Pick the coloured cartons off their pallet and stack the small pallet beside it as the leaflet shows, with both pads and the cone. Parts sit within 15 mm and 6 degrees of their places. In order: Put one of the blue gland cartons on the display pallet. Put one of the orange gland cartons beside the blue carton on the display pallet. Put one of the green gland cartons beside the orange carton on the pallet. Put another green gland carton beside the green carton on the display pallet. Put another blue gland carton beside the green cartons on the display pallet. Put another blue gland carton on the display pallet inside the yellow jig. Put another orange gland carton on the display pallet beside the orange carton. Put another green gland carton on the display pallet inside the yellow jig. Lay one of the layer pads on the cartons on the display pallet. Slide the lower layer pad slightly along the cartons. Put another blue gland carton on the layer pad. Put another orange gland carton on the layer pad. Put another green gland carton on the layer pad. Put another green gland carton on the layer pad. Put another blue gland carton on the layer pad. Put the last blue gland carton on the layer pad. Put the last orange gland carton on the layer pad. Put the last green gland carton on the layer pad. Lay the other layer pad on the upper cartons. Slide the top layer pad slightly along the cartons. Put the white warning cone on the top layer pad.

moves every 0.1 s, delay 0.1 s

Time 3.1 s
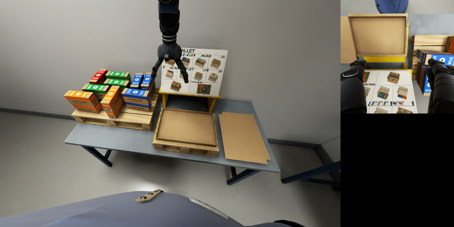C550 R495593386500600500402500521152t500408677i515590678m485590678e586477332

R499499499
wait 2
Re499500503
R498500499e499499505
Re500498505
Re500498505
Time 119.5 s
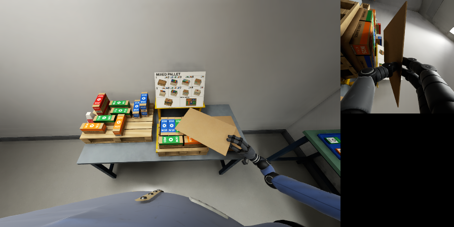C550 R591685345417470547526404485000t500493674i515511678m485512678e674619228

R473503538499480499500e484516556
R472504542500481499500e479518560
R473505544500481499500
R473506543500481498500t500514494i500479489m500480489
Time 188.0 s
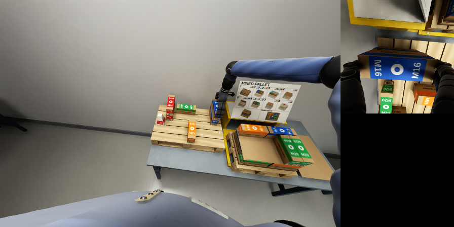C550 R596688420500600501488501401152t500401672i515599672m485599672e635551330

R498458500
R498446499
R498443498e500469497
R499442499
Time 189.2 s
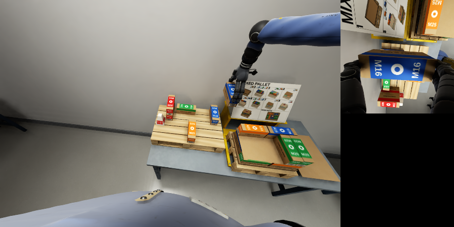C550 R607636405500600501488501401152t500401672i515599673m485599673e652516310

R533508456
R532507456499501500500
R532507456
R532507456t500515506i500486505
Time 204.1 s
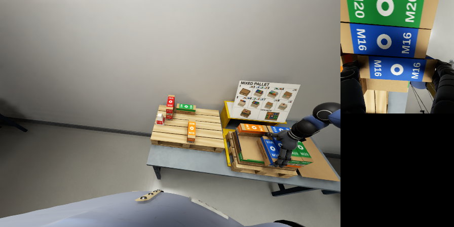C550 R657685325500600500488501401152t500401671i515598673m485598673e690552233

R499498499
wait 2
Rt500507503i500495502m500495502
R498497499501500500500t500501500i500501500m500501500
R498494499506500499500t500499499i500502499m500502499
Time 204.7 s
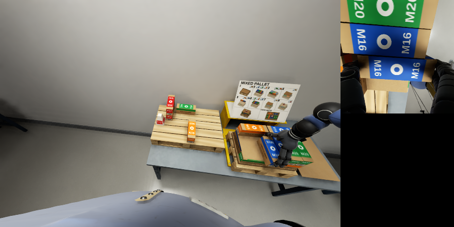C550 R657686325500600501488501401152t500400671i515598673m485598673e690552233

R499490499511500499500t500498498i500503498m500503498
R500490500511500499500t500497497i500503497m500503497
R500492504509500499500t500497498
R500495512505500499500t500496498i500503498m500503498
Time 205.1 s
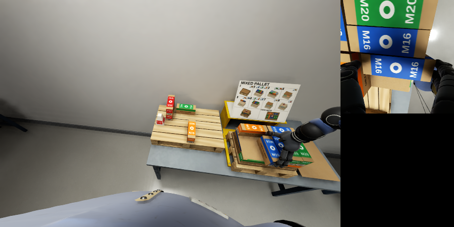C550 R657683325501599512488512401152t500397669i515601671m485601671e691553223

R500498517i500503498m500503498
R500499517t500498499i500502499m500502499
R501498511i500502499m500502499
R500495504
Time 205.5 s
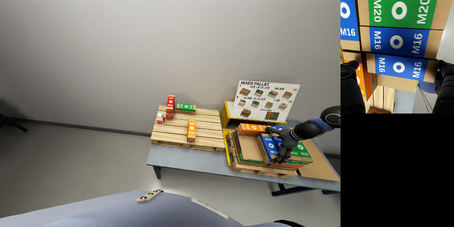C550 R658682332502599516488516402152t500393667i515605668m485605668e691553226

R498491499
R495481499
R488473503
R472478510499500500500e498492519
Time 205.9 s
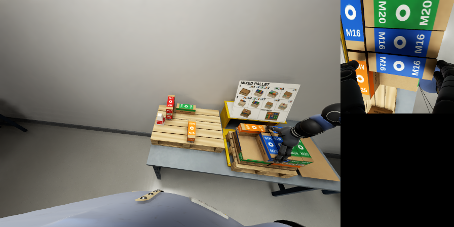C550 R657677333502599516488517402152t500393667i515606668m485606668e691552226

R457489516498500500500e497492537
R449498519498500500500e494493549
R447505519498500500500t500499500e492497552
R446506518498500500500e489499555
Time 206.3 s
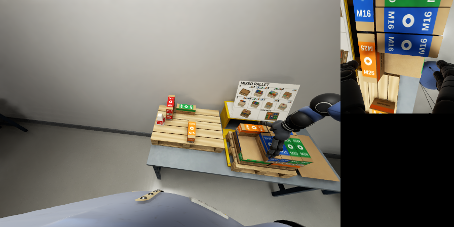C550 R642674339502599515488515402152t500393667i515606668m485606668e690549239

R446506517498500501500e486499556
R447506518498500501500
R447506518498500501500
R446507518498500501500
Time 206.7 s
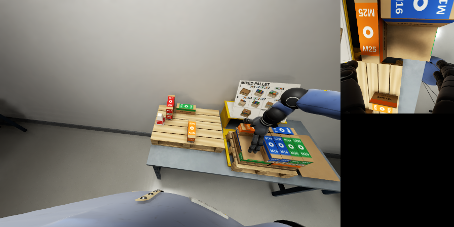C550 R618677347502599511487511401152t500392667i515606668m485606668e682548269

R447507519498499501500e476504554
R447507518e474503552
R447506518499500500500e471505552
R448507518498500500500e469508550
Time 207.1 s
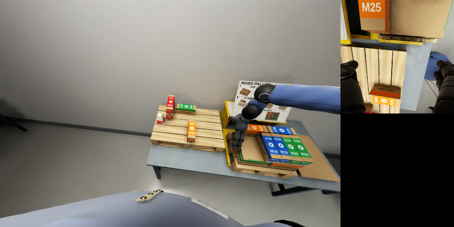C550 R596681355501600508488508401152t500392667i515606668m485606668e670550292

R447506518498500501500e468508548
R447506518498500501500e467509544
R447506518e465510542
R447506518499500500500e463508541
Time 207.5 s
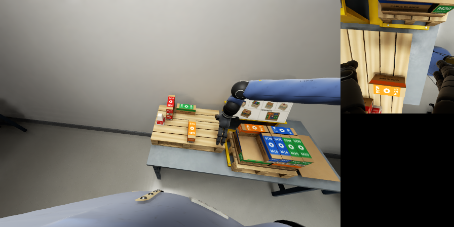C550 R575684363501600505487505401152t500392667i515606668m485606668e655553312

R447507518498500500500
R446506519
R448507518499500501500
R453506515499500501500e463509528
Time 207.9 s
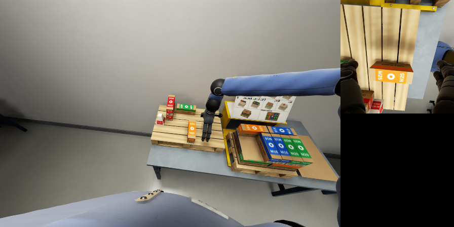C550 R553688371501600502487502401152t500392667i515606668m485606668e638558329

R460504513499500501500
R476502508
R491500502
hold
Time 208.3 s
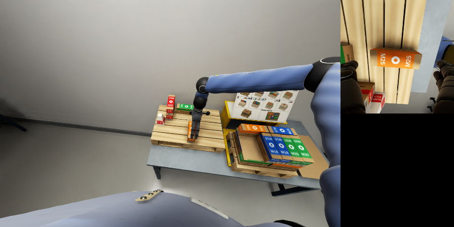C550 R540690376500600500487501401152t500392667i515606668m485606668e629559335

hold
hold
hold
hold
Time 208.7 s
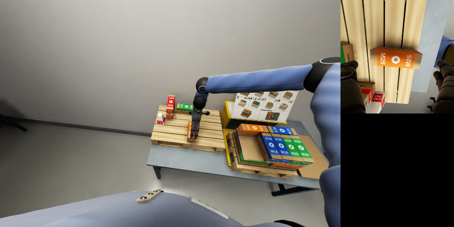C550 R540690376500600501487501401152t500392667i515606668m485606668e629559335

R499499500
hold
R499499499
hold
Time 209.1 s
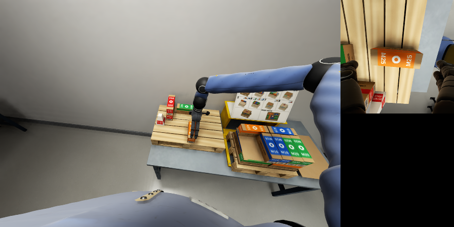C550 R540690376500600501487501401152t500392667i515606668m485606668e629559335

hold
R498510501499501499500
R498522502499502499500
R498530501
R500529501
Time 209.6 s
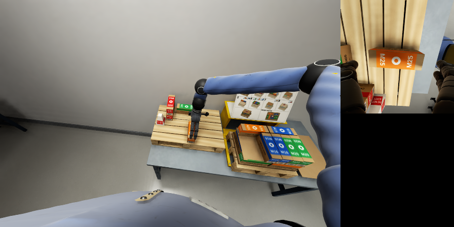C550 R540695377500600500486500401152t500392667i515606668m485606668e627562337

R499527499
R499521499
R499512498
hold
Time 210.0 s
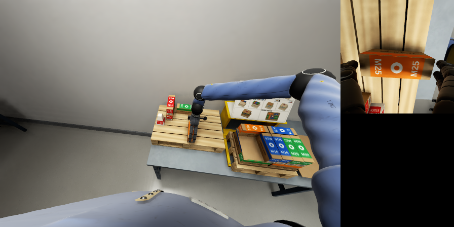C550 R540707377500600499485500401152t500392667i515606668m485606668e625571336

hold
hold
hold
Rt500509505i500496503m500496503
hold
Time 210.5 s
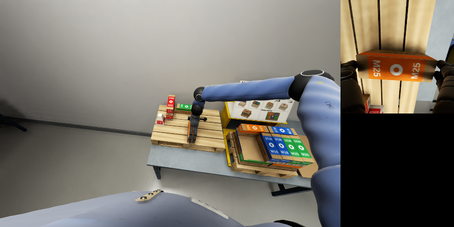C550 R540708377500600500485500401152t500392667i515606668m485606668e625571336

Ri500495503m500496503
Rt500499499i500495503m500496503
Ri500496503m500496503
Rt500500501i500499500m500499500
R499499500t500509505i500496502m500495502
Rt500515507i500490504m500489504
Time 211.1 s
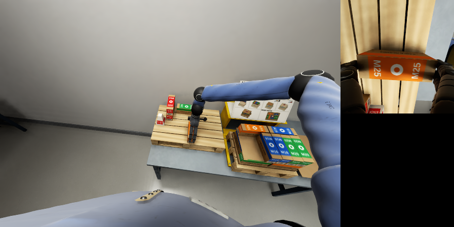C550 R540707377500600500485500401152t500396669i515601671m485601672e625571336

R499492499t500516507i500487506m500487506
R500479498t500515506i500486506m500486506e505486499
R505464497t500513506e510475497
R513454493
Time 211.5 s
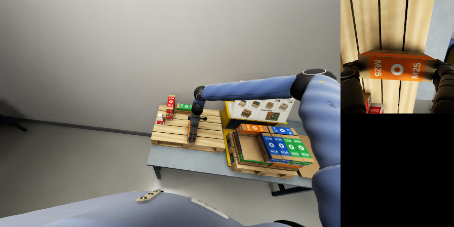C550 R540702377500600500486500401152t500401672i515599672m485598673e627565335

R522453488
R531459484
R538468481
R542476479e538483469
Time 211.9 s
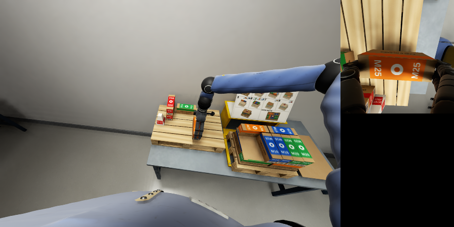C550 R551684372500600501485501401152t500400671i515598673m485598673e641554326

R544481477
R545482477
R545483476e536489461
R545482477e535487459
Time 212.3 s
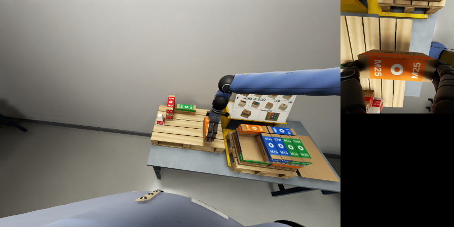C550 R570678362500600500486500401152t500400671i515598673m485598673e657549311

R544482477e535489456
R545482477499499499500e533491455
R545483477e531491454
R545482477e529491452
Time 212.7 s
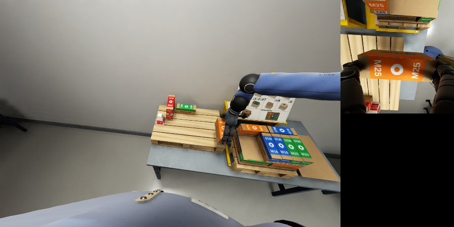C550 R589670353500600500487500401152t500400671i515598673m485598673e670544292

R545482477e529494448
R545483476e525497449
R545483477e524497447
R545482477t500512505m500488505e521497447
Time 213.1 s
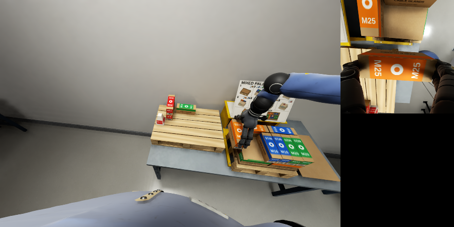C550 R608664343500600500487500401152t500400671i515598673m485598673e681541270

R544483476e518500448
R544481477e516500447
R544485477e514503448
R544490478500499499500e511507451
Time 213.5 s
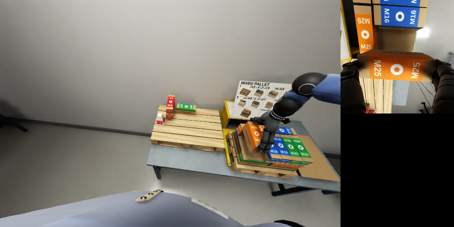C550 R628657334500600500487500401152t500400671i515598673m485597673e688541248

R536500482e507506463
R521514489
R507516496
R500508499
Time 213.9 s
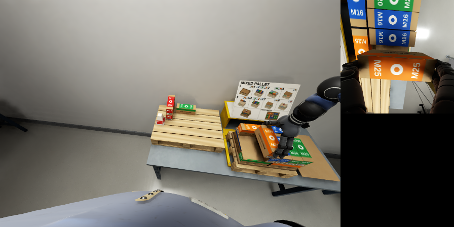C550 R640660328500600500488500401152t500400671i515598673m485597673e689544239

hold
hold
R499497498
hold
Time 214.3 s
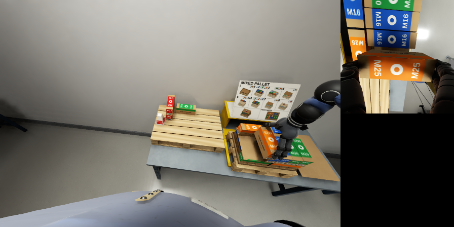C550 R641661327501600500488500401152t500400671i515598673m485597673e689544238

R499498499
R499499497500501501500
R500503496
R500514496
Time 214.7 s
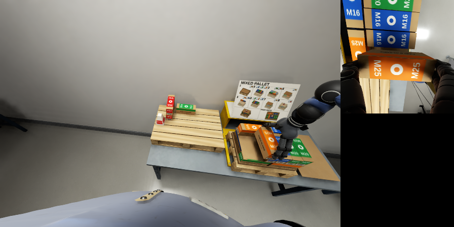C550 R641662327500600500487500401152t500400671i515598673m485597673e690545237

R499526498
R499534499
R499536499
R499531498
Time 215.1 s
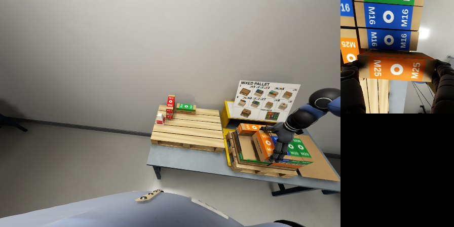C550 R641672327500600500487500401152t500400671i515598673m485597673e689548239

R499523498e499506505
R500517499
R501513499
R501507498
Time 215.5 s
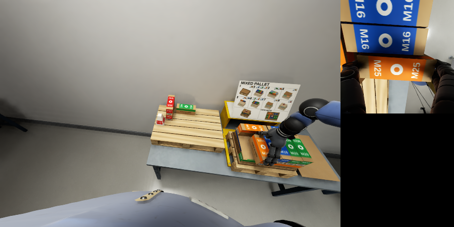C550 R642685326500600500487500401152t500400671i515598673m485597673e689552242

hold
hold
Rt500508504i500491504m500491504
R499498499501500500500t500503501i500497501m500497501
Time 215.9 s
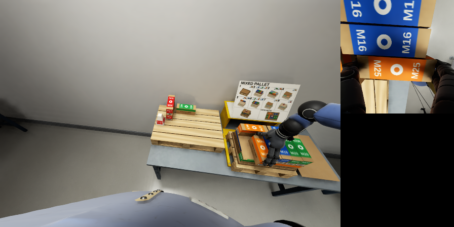C550 R642686326500600500487500401152t500400671i515598673m485597673e689552243

R498495499506500499500t500499500i500501500m500501500
R498492499511500499500t500498498i500502498m500502498
R499491501512500498500t500497498i500503498m500503498
R500492505509500499500t500498498
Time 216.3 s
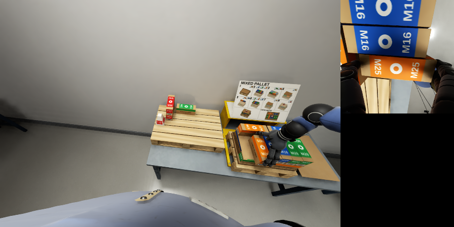C550 R642684326501600509487509401152t500398670i515599672m485599672e690552236

R500495513505500499500i500503498m500503498
R501498518502500500500m500502499
R500499517
R500498511
